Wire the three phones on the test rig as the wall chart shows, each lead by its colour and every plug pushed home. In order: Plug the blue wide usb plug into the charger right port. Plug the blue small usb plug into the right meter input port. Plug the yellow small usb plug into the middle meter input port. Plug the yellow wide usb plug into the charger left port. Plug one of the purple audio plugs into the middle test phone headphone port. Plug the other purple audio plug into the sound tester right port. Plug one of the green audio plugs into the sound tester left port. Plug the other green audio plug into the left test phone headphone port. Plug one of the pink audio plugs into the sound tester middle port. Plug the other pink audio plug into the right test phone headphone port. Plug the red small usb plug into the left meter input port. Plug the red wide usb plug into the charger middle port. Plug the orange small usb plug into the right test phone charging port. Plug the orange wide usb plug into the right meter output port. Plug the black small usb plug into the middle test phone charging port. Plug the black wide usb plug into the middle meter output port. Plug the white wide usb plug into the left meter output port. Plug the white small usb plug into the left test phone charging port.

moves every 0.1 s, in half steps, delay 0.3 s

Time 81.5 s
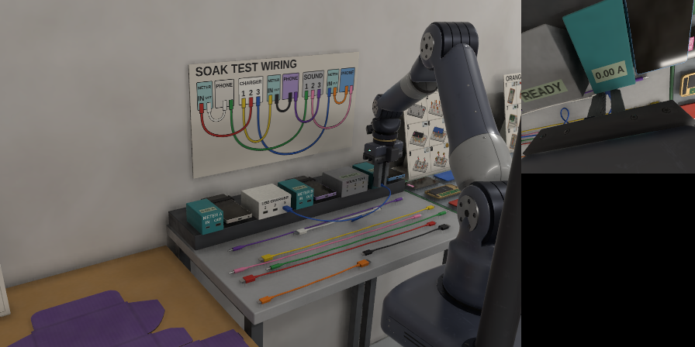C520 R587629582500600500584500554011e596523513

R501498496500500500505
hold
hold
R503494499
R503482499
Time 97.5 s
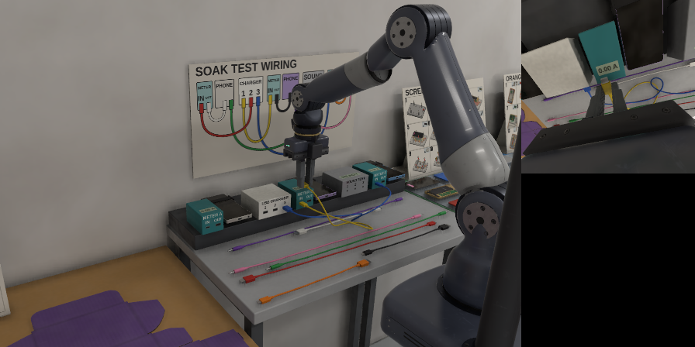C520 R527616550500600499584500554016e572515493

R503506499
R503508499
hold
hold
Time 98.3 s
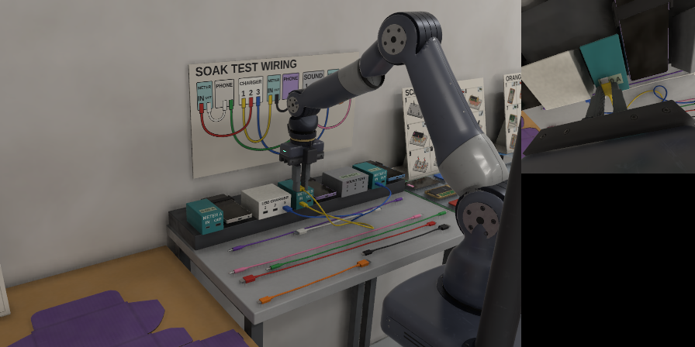C520 R526620552500600500584500554015e570518495

R496484488
R483484469
R470492452
R462498445
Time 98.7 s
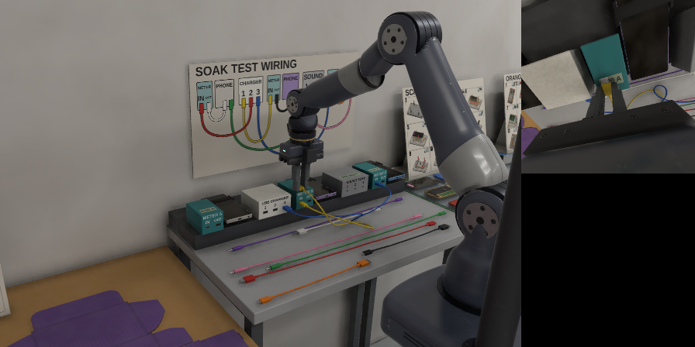C520 R526620552500600500584499554015e570518495

R461498442
R463498441
R463498441
R464502445
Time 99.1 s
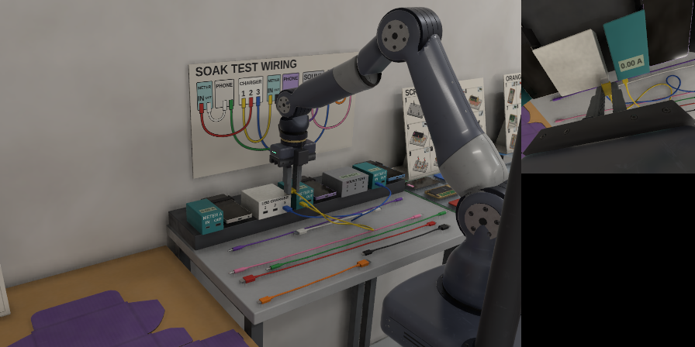C520 R518618542501600501584499554015e568516490

R466512450
R479532469
R491548489
R500542500
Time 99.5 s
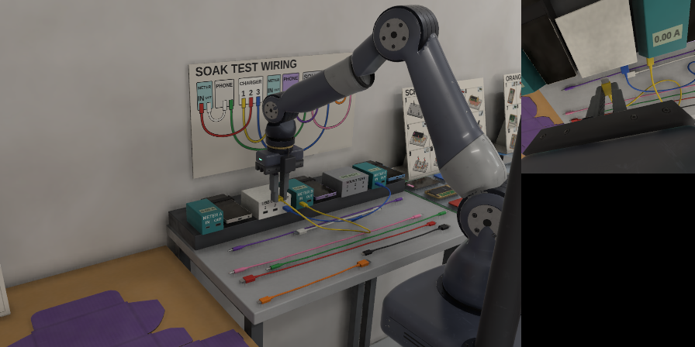C520 R510619530501600501584499554015e564514484

R502528501
R502514501
R502506501
hold
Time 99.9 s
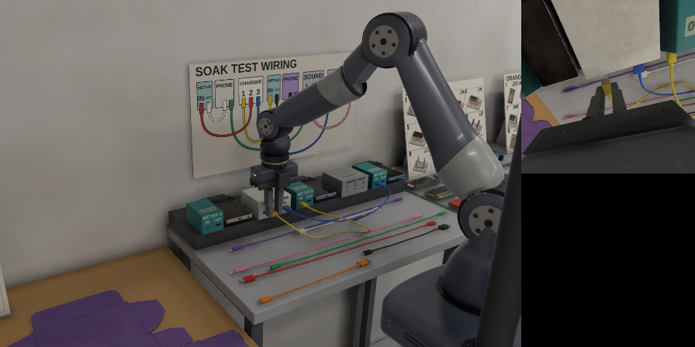C520 R507628527501600500584499554015e560517485

hold
R503498499
hold
R502498501
R498498506
R494498513
R490500518
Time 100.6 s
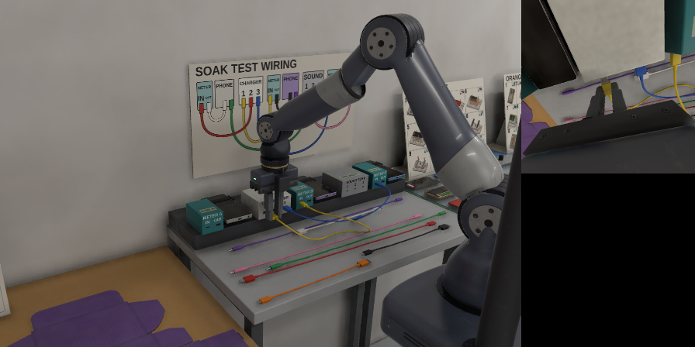C520 R507629527500600500584499554015e559518486

R489498519
R490498518
R491498520
R493498514
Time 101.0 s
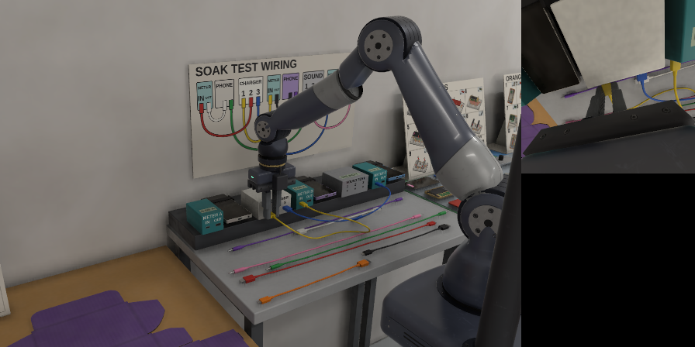C520 R506629530500600500584499554015e558520487

hold
R497498508
R498498506
R501498503
